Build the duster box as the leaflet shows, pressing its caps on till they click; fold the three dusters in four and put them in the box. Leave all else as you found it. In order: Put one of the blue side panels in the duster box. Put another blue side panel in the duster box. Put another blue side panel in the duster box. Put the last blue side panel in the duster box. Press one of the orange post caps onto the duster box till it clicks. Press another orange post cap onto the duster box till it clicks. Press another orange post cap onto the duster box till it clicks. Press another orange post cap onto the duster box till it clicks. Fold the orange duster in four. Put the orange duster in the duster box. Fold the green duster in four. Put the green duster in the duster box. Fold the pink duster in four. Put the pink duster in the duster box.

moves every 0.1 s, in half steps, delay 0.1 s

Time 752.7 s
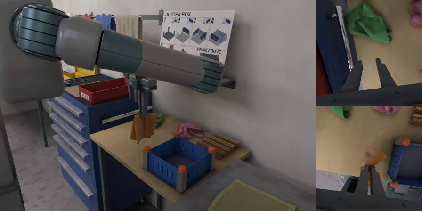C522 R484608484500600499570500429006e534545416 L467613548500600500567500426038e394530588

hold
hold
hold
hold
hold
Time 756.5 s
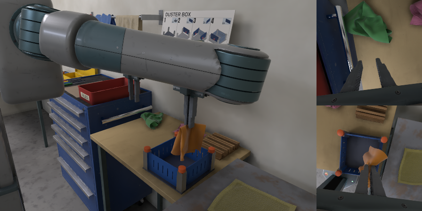C522 R531599437500600500570500429006e536529352 L467613547500600500567500426038e394530588

R555524443
R541532457
R525538473
R511542485
R499542498
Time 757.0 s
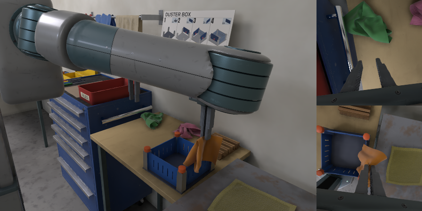C522 R543604425500600500570500429006e531530341 L467613547500600500567500426038e394530588

R488542508
R481540518e507516522
R475536524
R472532526
R469532529
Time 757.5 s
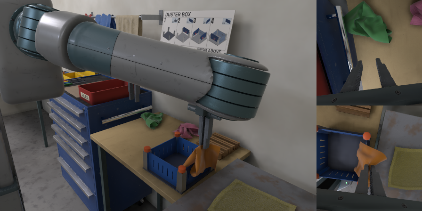C522 R541613427500600500570500429006e531533343 L467613547500600500567500426038e394530588

R468532527
R469532529
R469532529
R469532529
R469534526
